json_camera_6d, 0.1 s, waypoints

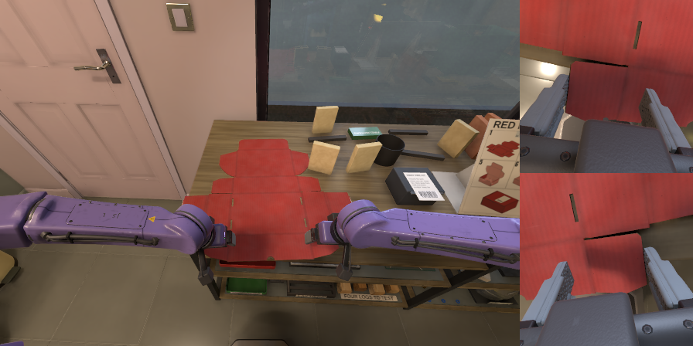R 179 184 613, -10 41 91, 99 4 9, 81. L -120 191 608, 9 40 91, 99 -8 -6, 81. Base. Head 0 47. Camera 1394, 0 -68 -73
{"right": {"position": [0.179, 0.184, 0.613], "rotation": [0.001, -0.911, 0.413, 0.995, 0.042, 0.091], "gripper": 0.081}, "left": {"position": [-0.120, 0.191, 0.608], "rotation": [-0.051, -0.912, 0.408, 0.995, -0.081, -0.059], "gripper": 0.081}, "base": [0.000, 0.000, 0.000], "head": [0.001, 0.820]}

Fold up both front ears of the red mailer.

{"right": {"position": [0.164, 0.169, 0.598], "rotation": [-0.014, -0.915, 0.404, 0.993, 0.035, 0.113], "gripper": 0.080}, "left": {"position": [-0.105, 0.175, 0.593], "rotation": [-0.029, -0.915, 0.402, 0.994, -0.070, -0.086], "gripper": 0.080}, "base": [0.000, 0.000, -0.001], "head": [0.007, 0.820]}
